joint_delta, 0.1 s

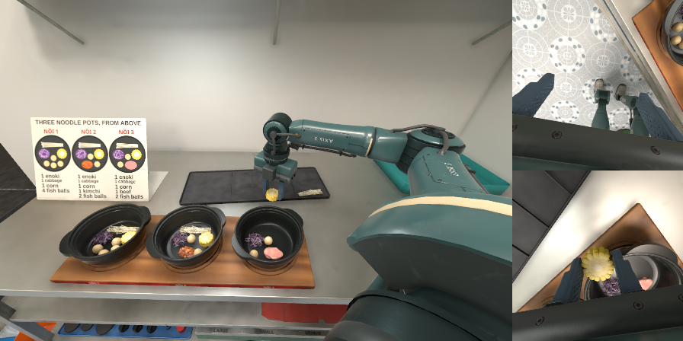R joints 74 72 -76 104 -96 89 101, 432 -381 121, 2 0 -100, -94 -35 -2, 39. L joints 105 47 -94 87 -80 97 -139, 508 259 242, 0 0 -100, 0 -100 0, 110. Torso joints 380. Base. Head -38 35. Camera 99 -54 526, 65 -51 -57, -62 -79 0

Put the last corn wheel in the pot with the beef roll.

R486533503582504496639496
